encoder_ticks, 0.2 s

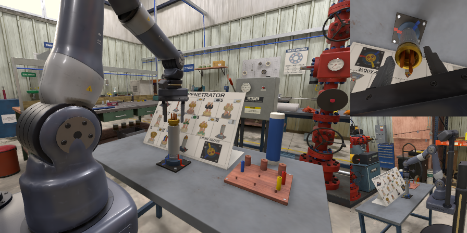R joints -6 21 95 0 64 -25, 450 39 193, 0 0 -100, -51 86 0, 56. Torso joints 421. Base. Camera -39 -364 319, 76 62 -18, 63 -78 -1
1985,2283,3128,2051,2779,1758,56,421,0,0,2048

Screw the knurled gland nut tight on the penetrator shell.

1983,2282,3129,2046,2779,1448,56,421,0,0,2048
